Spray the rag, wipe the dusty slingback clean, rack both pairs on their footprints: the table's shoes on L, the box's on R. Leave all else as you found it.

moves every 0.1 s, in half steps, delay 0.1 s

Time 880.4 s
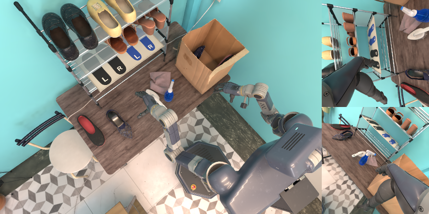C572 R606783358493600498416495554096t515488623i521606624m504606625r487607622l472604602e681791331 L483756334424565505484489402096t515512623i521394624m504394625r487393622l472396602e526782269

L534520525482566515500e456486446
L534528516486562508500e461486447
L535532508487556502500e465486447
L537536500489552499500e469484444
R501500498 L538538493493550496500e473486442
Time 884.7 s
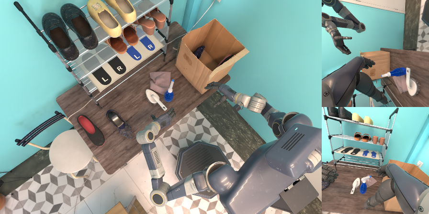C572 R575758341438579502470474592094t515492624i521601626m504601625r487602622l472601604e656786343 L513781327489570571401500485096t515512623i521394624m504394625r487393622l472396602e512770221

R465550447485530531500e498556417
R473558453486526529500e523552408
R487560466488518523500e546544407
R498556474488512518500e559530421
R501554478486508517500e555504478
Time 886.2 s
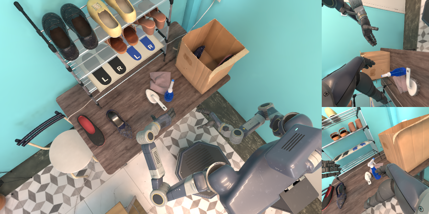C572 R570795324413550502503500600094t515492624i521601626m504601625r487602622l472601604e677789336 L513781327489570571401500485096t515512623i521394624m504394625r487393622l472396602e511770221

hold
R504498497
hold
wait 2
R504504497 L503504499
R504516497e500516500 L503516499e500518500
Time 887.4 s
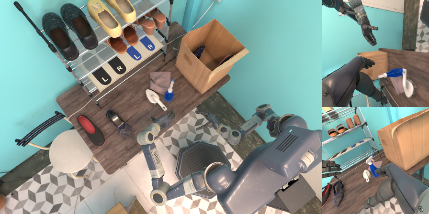C572 R570807324413550502503500600094t515492624i521601626m504601625r487602622l472601604e677799336 L514794327489570571401500485096t515512623i521394624m504394625r487393622l472396602e512782221

R503528499e498540499 L502526496e495534502
R503514499e496530498 L501512498e495520502
hold
hold
hold
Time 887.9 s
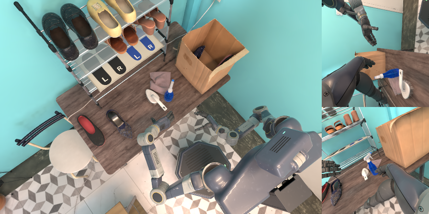C572 R570811324413550502503500600094t515492624i521601626m504601625r487602622l472601604e677805336 L513797326489570571401500485096t515512623i521394624m504394625r487393622l472396602e511786221

hold
L503500499
B505502495
B516506486
R499500502 B528510476
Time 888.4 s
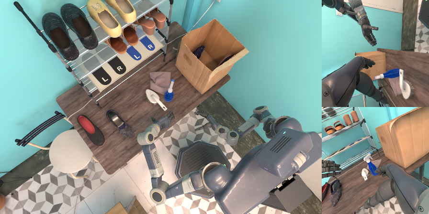C572 R570810328413550505506500600094t515492624i521601626m504601625r487602622l472601604e676805337 L513796332491569572401499488096t515512623i521394624m504394625r487393622l472396602e508786225

B538514468
B545516461
B551518456
B553518454
B552518454
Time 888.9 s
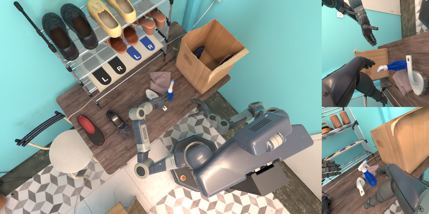C572 R561811352415550517520500598094t515492624i521601626m504601625r487602622l472601604e668805346 L505797365502570572400500502096t515512623i521394624m504394625r487393622l472396602e485786261

B549517457
B543515463
B534512471
B523508479
B512504489
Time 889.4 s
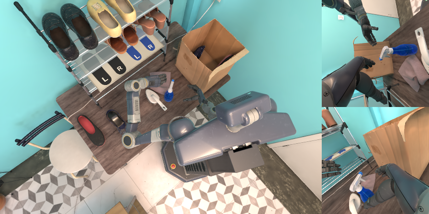C572 R557811375418550528532500595094t515492624i521601626m504601625r487602622l472601604e663805355 L504798395511570571401500515096t515512623i521394624m504394625r487393622l472396602e471786294

hold
hold
hold
hold
hold
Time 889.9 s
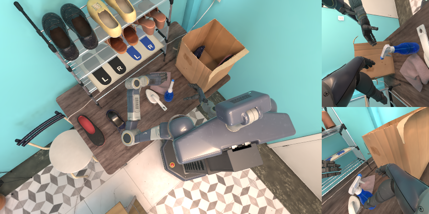C572 R558811375418550529533500594094t515492624i521601626m504601625r487602622l472601604e662805355 L504797395511569571401500516096t515512623i521394624m504394625r487393622l472396602e470786295

hold
hold
hold
hold
R497502501 L502502501t500499500i500501500m500501500r500501500
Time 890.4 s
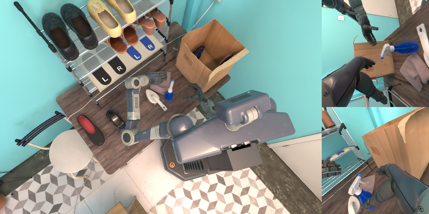C572 R557811376418550529533500594094t515492624i521601626m504601625r487602622l472601604e662805355 L504797395511570571401500516096t515512623i521394624m504394625r487393622l472396602e470786295

R475518512500502500500 L498518517497500501500t500496501i500502501r500502500l500501501
R454532521500504500500 L495538534495500502500t500485504i500508503m500506501
R466524516 L496560545495500502500t500501500i500501500m500501500
R491508504 L500574546493500501500t500504499e509508542
L511582534493500501500i500495498e512512532
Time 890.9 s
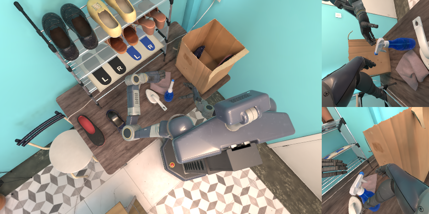C572 R550816379419550530534500594094t515492624i521601626m504601625r487602622l472601604e656810350 L503810405511573567401500516094t515508624i521401626m504396625r488395622l472397603e471788304

R504498497 L520588518492500502500e519520519
L525592504492500502500e524528511
L529592497494500503500e524528506
L526580494495500502500e522524505
L521560495495500502500
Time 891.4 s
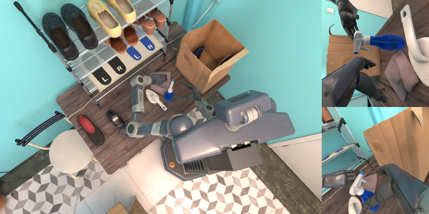C572 R550816379419550530535500594094t515492624i521601626m504601625r487602622l472601604e656810350 L509835407510578562401500516096t515510624i521401626m504396625r488395622l472397603e477794307

L513532498
hold
hold
hold
R495508502 L502512505
R485520506 L505528516
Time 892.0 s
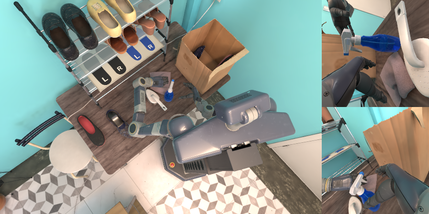C572 R550816379419550530535500594094t515492624i521601626m504601625r487602622l472601604e656810350 L510840407510579561401500516096t515510624i521401626m504396625r488395622l472397603e479796308

R477528508 L505542523
R472532510 L506548526
R467528510 L506546526
R467522510 L505542523
R469514511 L506534519
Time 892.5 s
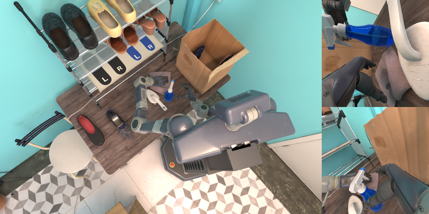C572 R541825382419550530535500594094t515492624i521601626m504601625r487602622l472601604e649814344 L511854415510579561401500516096t515510624i521401626m504396625r488395622l472397603e483798316

R468508512 L506528515e506496526
R469504511 L505522512
R473504508 L503518511
R481504506 L502512508
R489504503 L503506504
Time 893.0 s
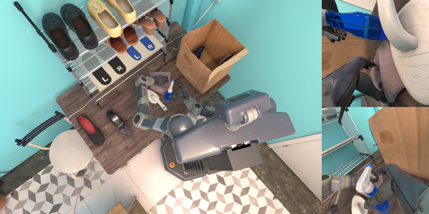C572 R533827385419550530534500594094t515492624i521601626m504601625r487602622l472601604e640818332 L512860418510579561401500516096t515510624i521401626m504396625r488395622l472397603e485797322

hold
Li500495498
Li501494498
Lt500497501i501498499m500504500r500504500l500501501
L501500498500502500500t500493501i500501500m500505500r500505500l500502501
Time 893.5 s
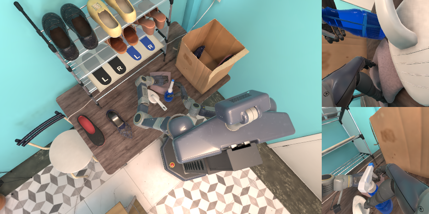C572 R532827385419550530535500594094t515492624i521601626m504601625r487602622l472601604e640818333 L512860418510579561401500516096t515510624i521399626m504397625r488396622l472397603e486797322

Lm500505500r500505500l500503502
L502498501500500500500t500496500m500505500r500505500l500505502
Lt500497500m500505500r500505500l500504502
L501498498t500497500m500505500r500505500l500501501
Lt500496500i501492498m500505500r500505500l500504502
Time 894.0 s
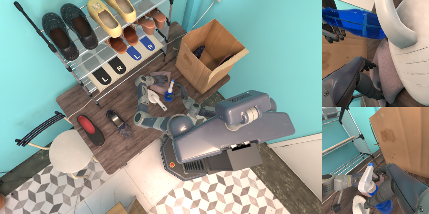C572 R532827385419550530535500594094t515492624i521601626m504601625r487602622l472601604e640818334 L512860419511579561401500517082t515502625i520404627m504405625r488405622l472403606e486797322

Lm500505500r500505500
Lt500497500m500505500r500505500l500505502
Lt500497500m500505500r500505500l500505502
Lt500497500m500505500r500505500l500505501
Lt500497500m500505500r500505500l500505500
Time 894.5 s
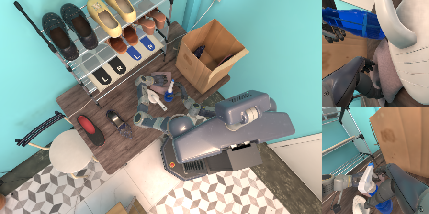C572 R532827385419550530535500594094t515492624i521601626m504601625r487602622l472601604e640818334 L512860419511579561401500517077t515497625i521396625m504413625r488413621l472412609e486797322

Lt500497500m500505500r500505500l500504500
Lt500497500m500505500r500505500l500504500
Lt500497500m500505500r500505500l500505500
Lt500497500m500505500r500505500l500505500
Lt500497500m500505500r500505500l500505500
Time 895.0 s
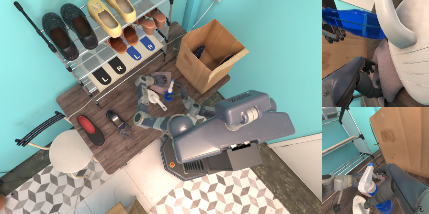C572 R532827385419550530535500594094t515492624i521601626m504601625r487602622l472601604e640818333 L512860419511579561401500517069t515492625i521396625m504421625r488421622l472420609e486797322

Lt500496500m500505500r500505500l500505500
Lm500505500r500505500l500505500
Lt500496500m500505500r500505500l500505500
Lt500496500m500505500r500505500l500505500
Lt500496500m500505500r500505500l500505500
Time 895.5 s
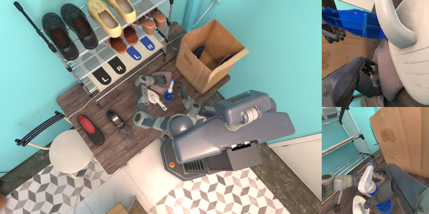C572 R532827385419550530535500594094t515492624i521601626m504601625r487602622l472601604e640818333 L512860419511579561401500517059t515487625i521396625m504429625r488429622l472428609e486797322

Lt500496500m500505500r500505500l500505500
Lt500496500m500505500r500505500l500505500
Lt500495500m500505500r500505500l501506500
Lt500495500m500505500r500505500l501506500
Lt500495500m500505500r500505500l500505500
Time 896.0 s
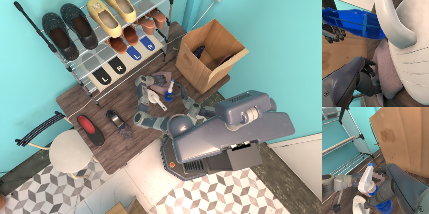C572 R532827385419550530535500594094t515492624i521601626m504601625r487602622l472601604e640818333 L512860419511579561401500517048t515480625i521396625m504438625r488438622l473438609e486797322

Lt500495500m500505500r500505500l500505500
Lt500495500m500505500r500505500l500505500
Lt500495500m500505500r500505500l500505500
Lt500494500m500505500r500505500l500505500
Lt500494500m500505500r500505500l500506500
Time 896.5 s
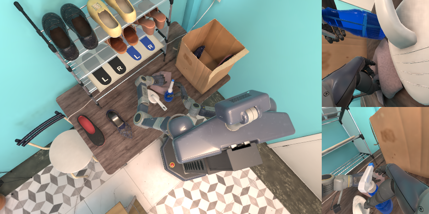C572 R532827385419550530535500594094t515492624i521601626m504601625r487602622l472601604e640818333 L512860419511579561401500517036t515472625i521396625m504446626r488446622l472446609e486797322

Lt500494500m500506500r500505500l500506500
Lt500494499m500506499r500505500
Lt500493499m500506499r500504500
Lt500493499
Lm500503499
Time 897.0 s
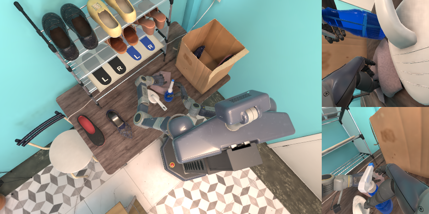C572 R532827385419550530535500594094t515492624i521601626m504601625r487602622l472601604e640818333 L512860419511579561401500517031t515469625i521396625m504449627r488452622l472451609e486797322

Lt501489497i500505502m500506497r499481500l499487501
Lt503472488i500515503m501511494r500478500l500478500
Lt506458478i499524504m502516491
Lt506458475i499523502m502517490
Lt504467479
Lt499483489i500510500
